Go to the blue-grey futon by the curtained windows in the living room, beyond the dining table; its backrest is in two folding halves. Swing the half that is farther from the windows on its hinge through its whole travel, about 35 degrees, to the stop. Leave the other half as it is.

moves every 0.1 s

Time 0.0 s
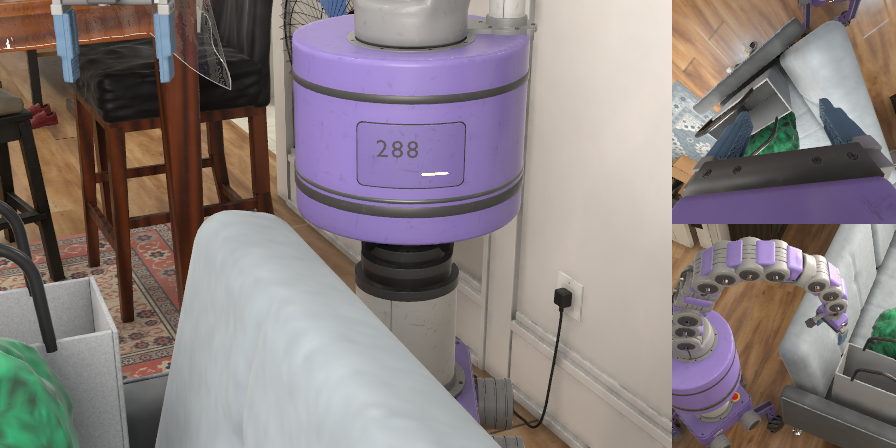C522 R441571532499600500600501496094e470468567

R501498501
R504503498499504501500
R507509494498510502500
R511516488497515502500
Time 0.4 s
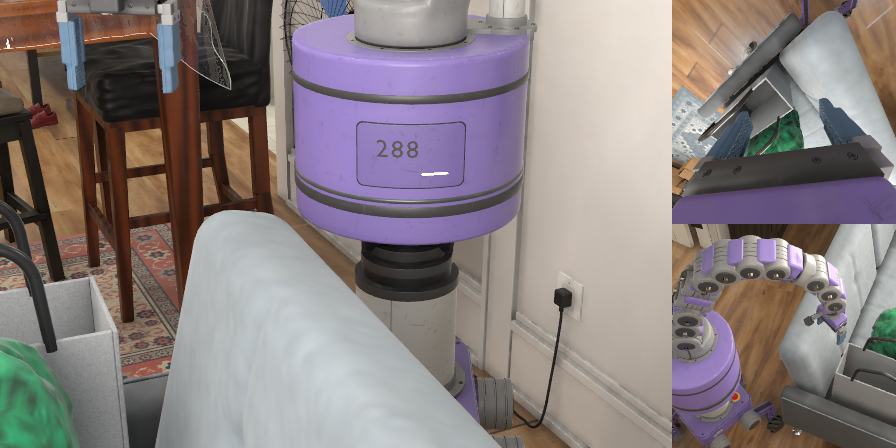C522 R443574530497600498599502486094e471469565

R514521482496517502500
R516523479496518502500
R517523478496518503500
R518522478496518503500
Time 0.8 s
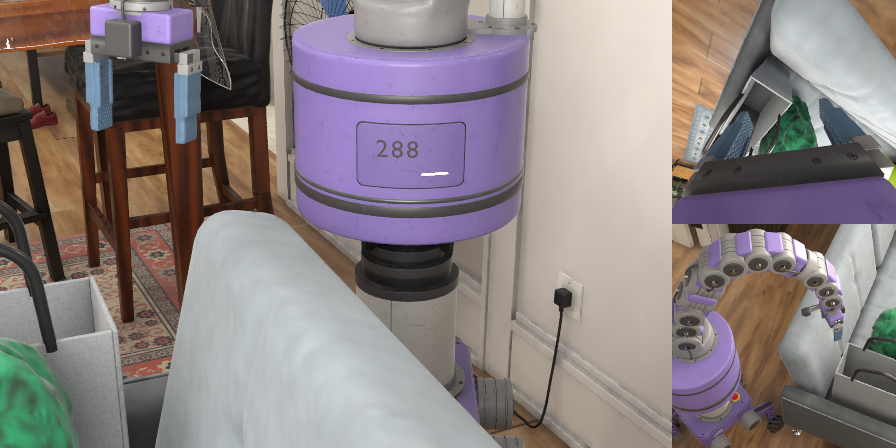C522 R449585521493600494591504460094e476475556

R519522477496518502500
R518522478496518503500
R517523479496517503500
R516525481496518503500
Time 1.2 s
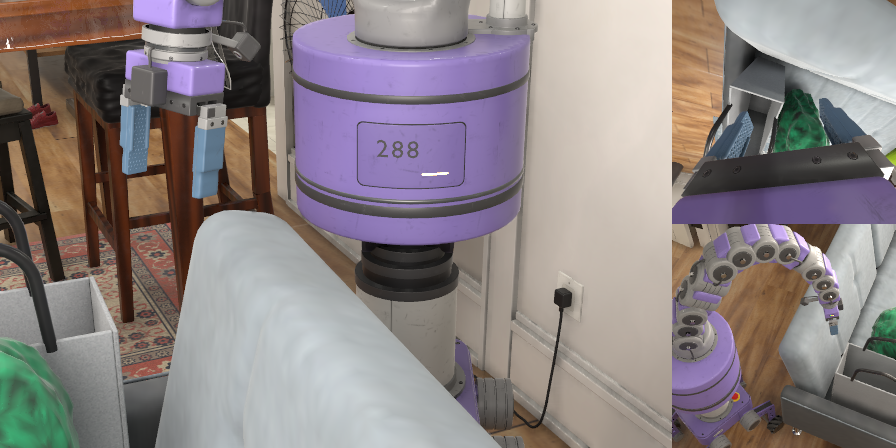C522 R456594512488599492579505439094e485482544

R515528482496518503500
R514529485496518502500
R512530488495518502500
R510530493495518503500
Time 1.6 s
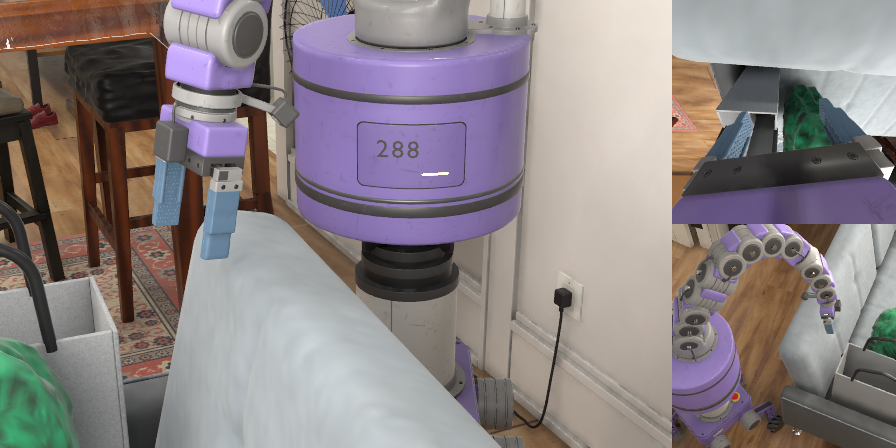C522 R462609505482598491557503418094e493494534

R508527497496517503500
R508520499496515503500
R511515503497512502500
R512510505498508501500
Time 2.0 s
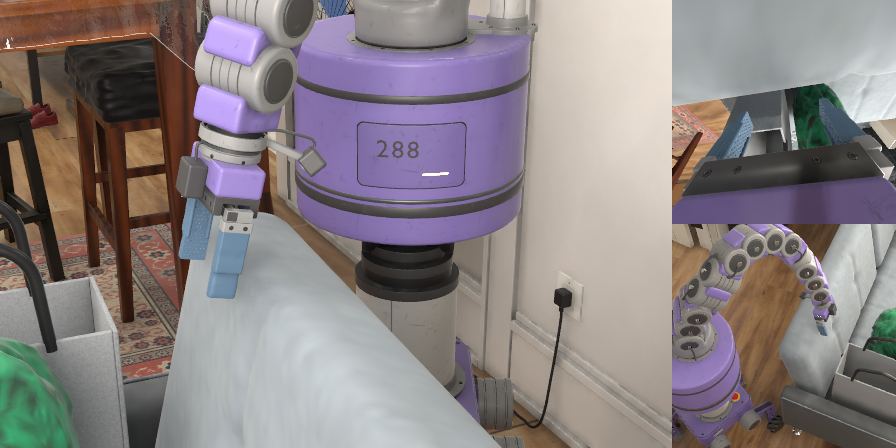C522 R465618505476597491539501408094e501503529

R510506505
R507503504
hold
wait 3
R501498501
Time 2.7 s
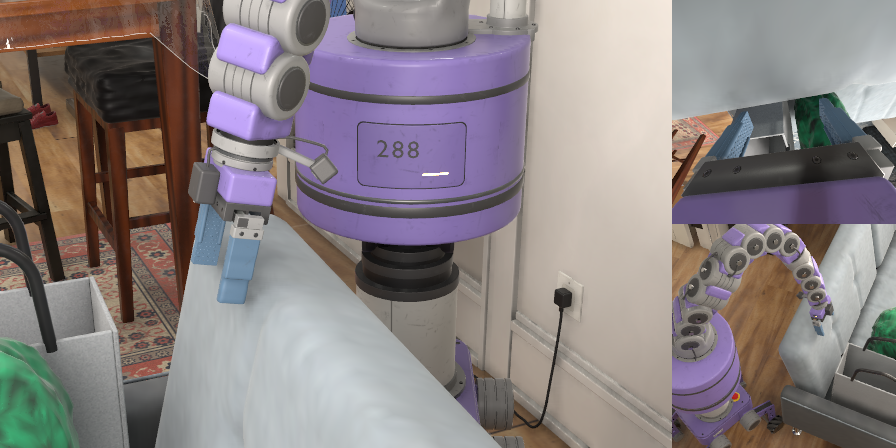C522 R468620506476597491537500407094e503505529

R501497502
hold
hold
R501499501
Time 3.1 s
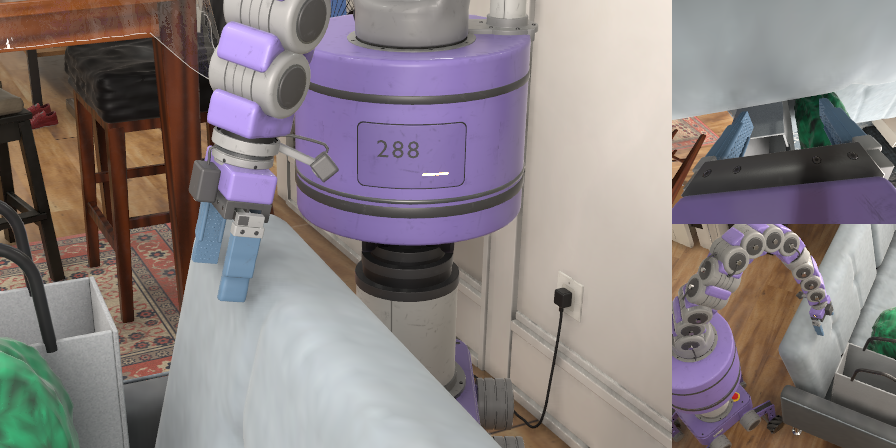C522 R468619506476597491537500407094e503504529

R503499502
R508500504
R525502510
R545506519
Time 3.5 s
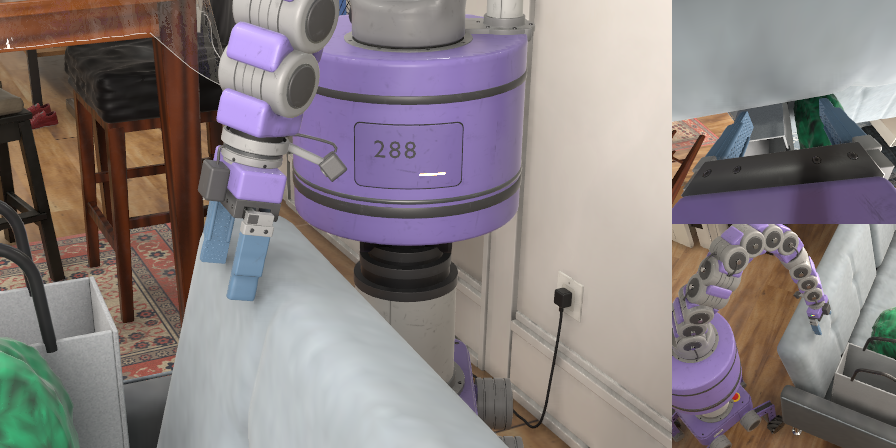C522 R471620508476596489538499408094e505504529

R559511525
R499497499500500501500 B500500500
hold
hold
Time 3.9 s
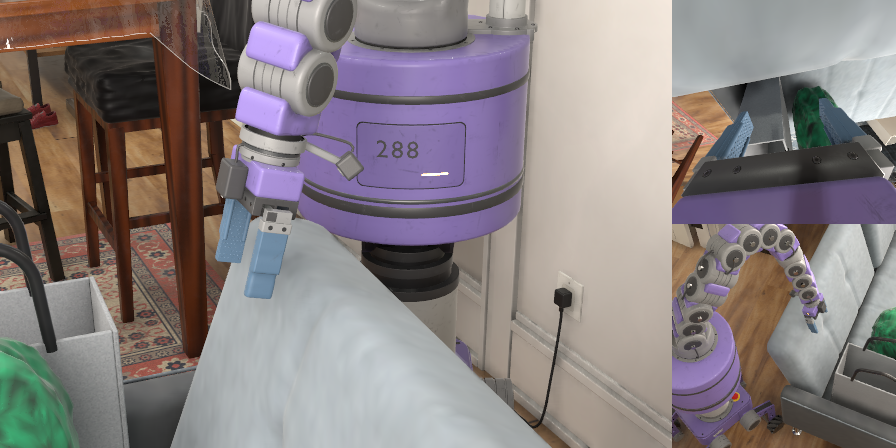C522 R474620508475596488539498408094e508503530

R499498501
hold
R503500502
R512503507
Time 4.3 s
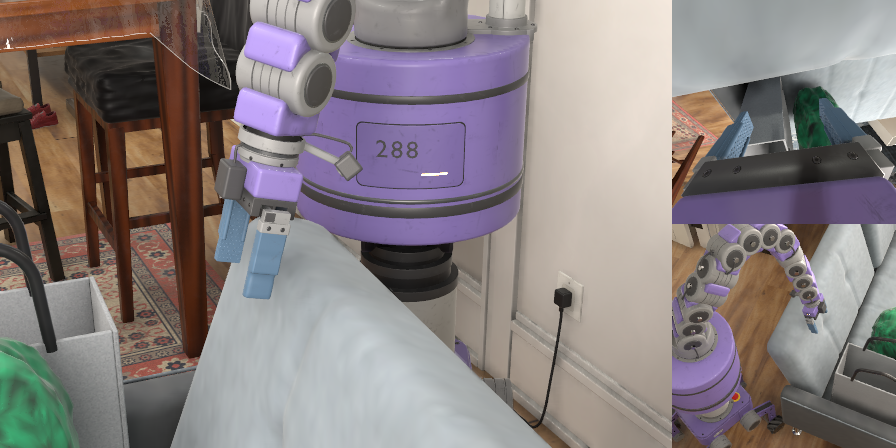C522 R474620508476596488538498408094e507503530

R518504510501501500500
R518503508
R517503506
R518503507501500499500
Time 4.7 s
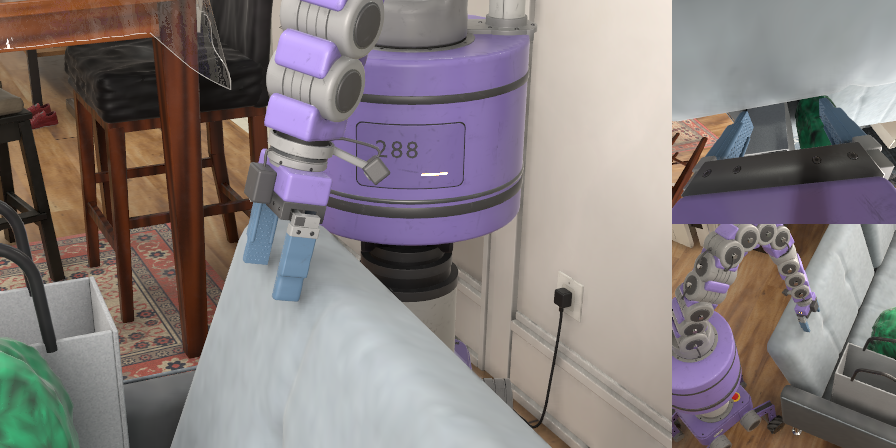C522 R482622512475596489538499407094e513505530

R521504509
R531507514
R538511517
R542514518
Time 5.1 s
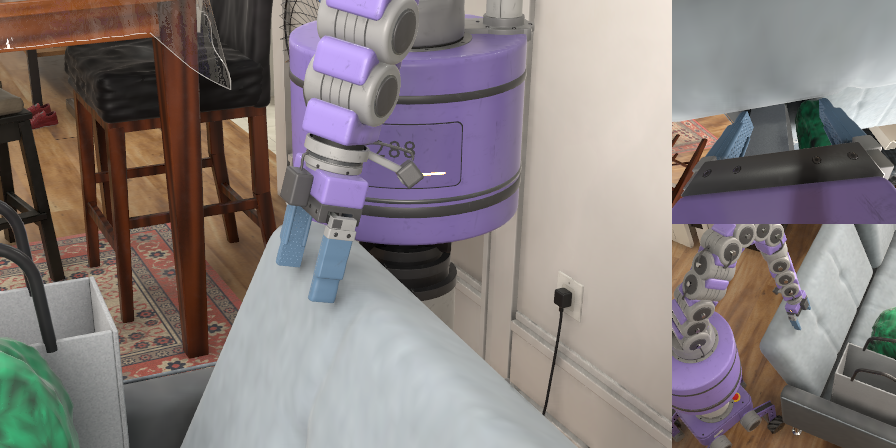C522 R492625516475596488538499408094e521506530

R543516519503501498500
R542518518
R540519518
R539521518
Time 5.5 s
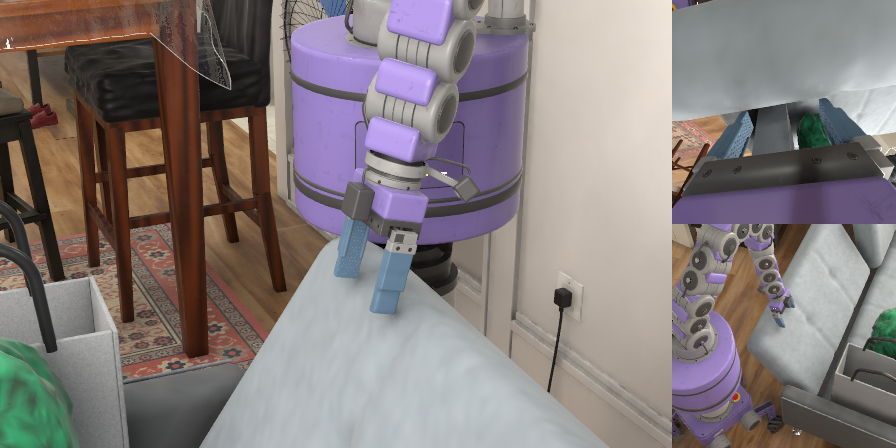C522 R509632523475596488539499408094e533512530

R538522517
R536524516
R533523515
R527520513
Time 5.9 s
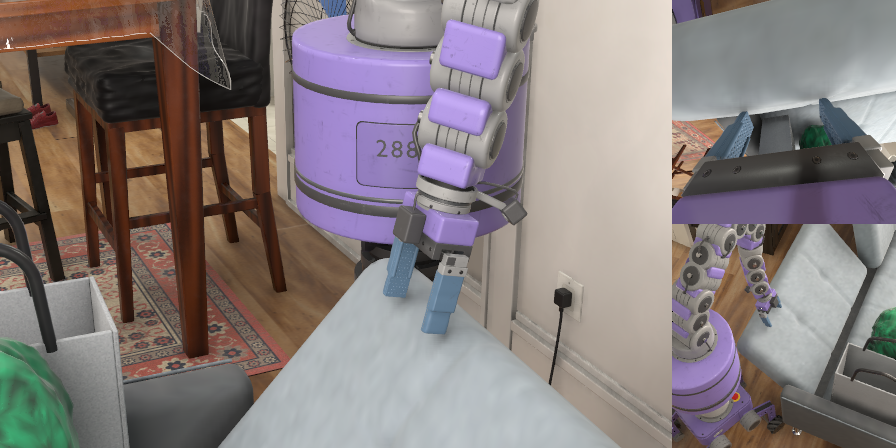C522 R523642529476596489538499408094e545521529

R520516510
R513511507501501499500
R508506505
R504503503
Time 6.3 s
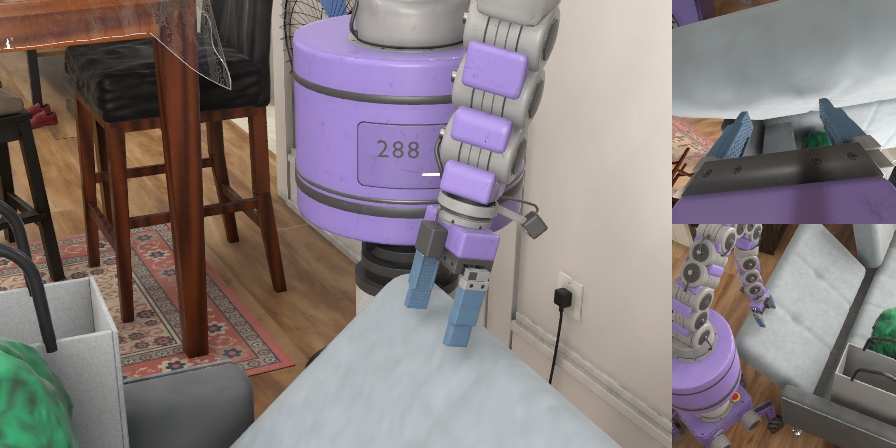C522 R528647531476597490537500407094e550527528

R502501502
hold
hold
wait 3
R499499500
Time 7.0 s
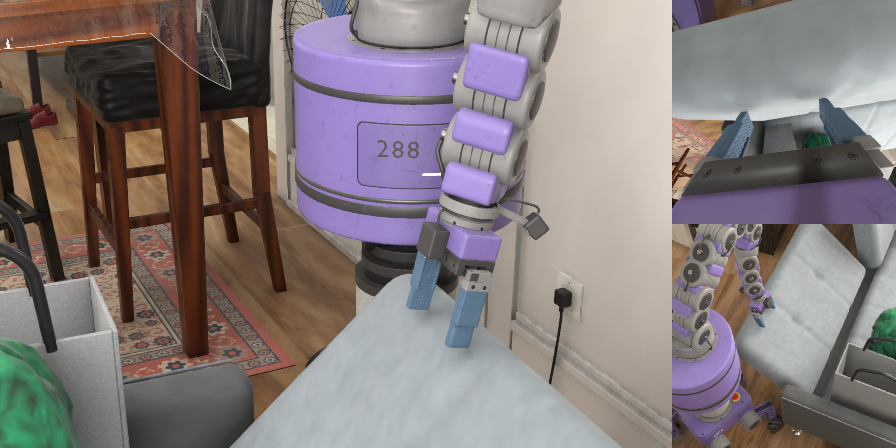C522 R529647531476597491537500407094e550527528

hold
hold
R492488498
R485475495
R481462494
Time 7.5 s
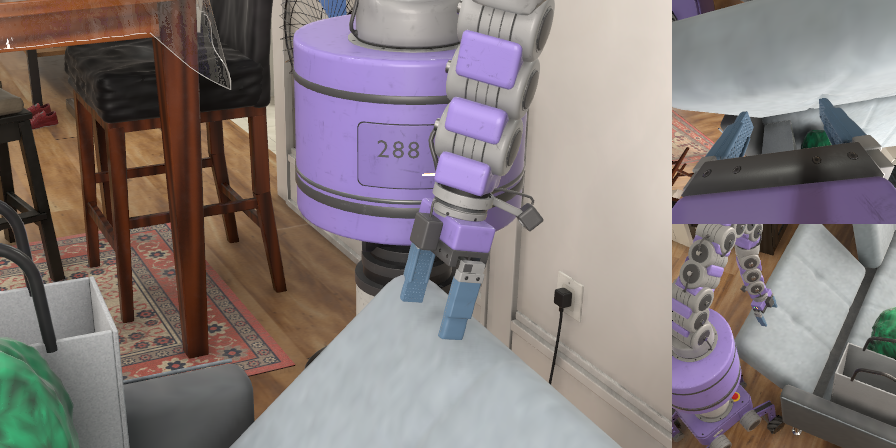C522 R526642530476597490537500407094e547522529

R481454494
R483449495
R486448496
R489455497
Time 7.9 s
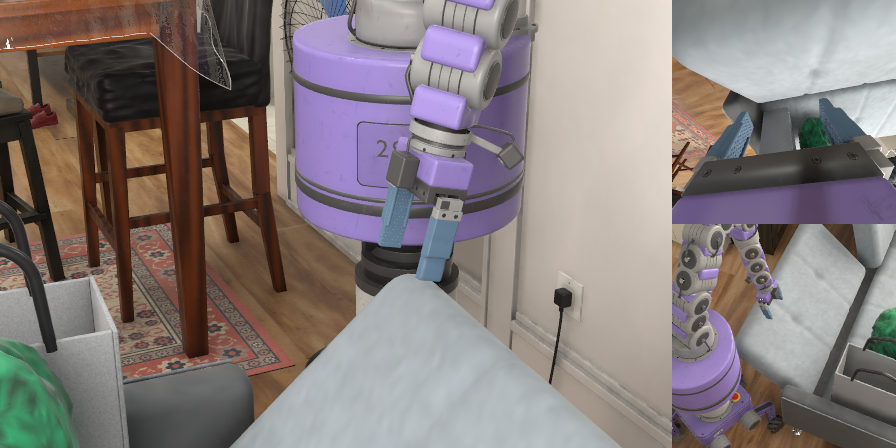C522 R520624527477597490537499407094e546501538

R492466498
R495481499
R498493501
hold
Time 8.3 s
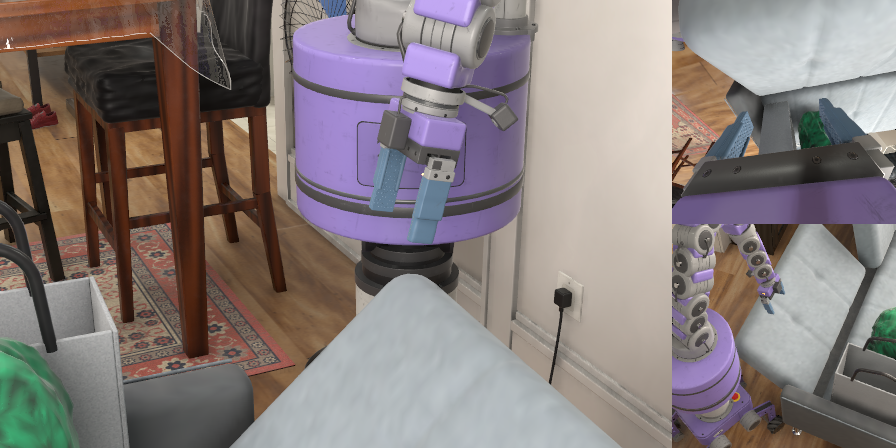C522 R517612526476597490537500407094e547494543

hold
hold
hold
hold
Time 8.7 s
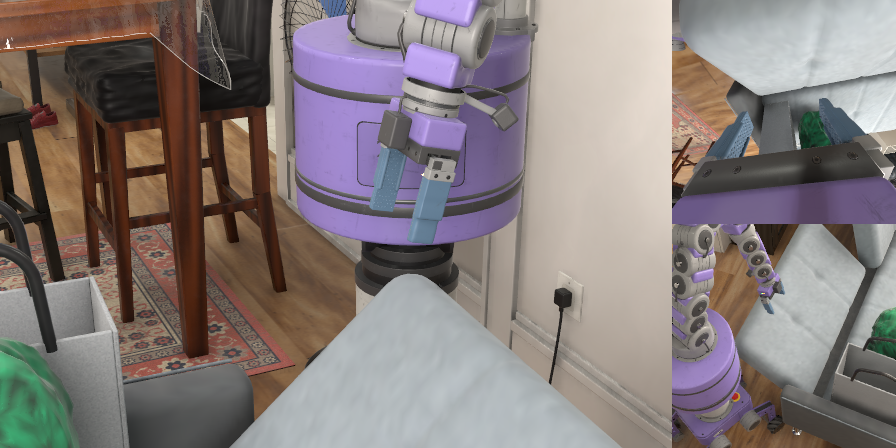C522 R517612526476597491537500407094e547494543

hold
hold
hold
hold
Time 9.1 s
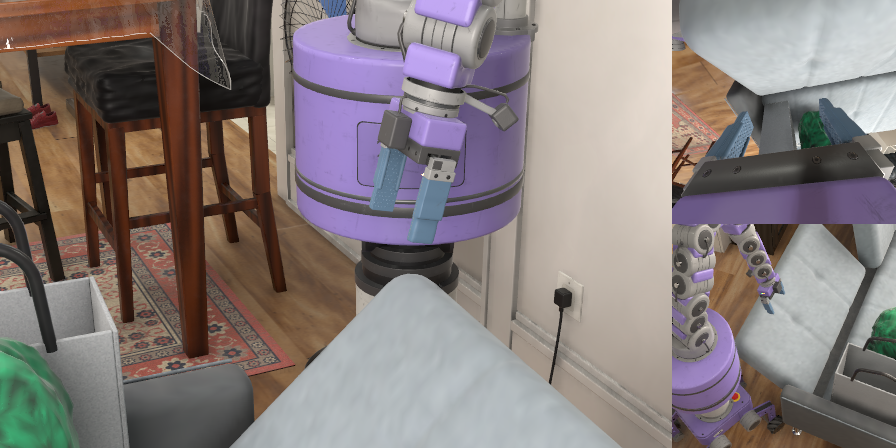C522 R517612526476597491537500407094e548494543

done
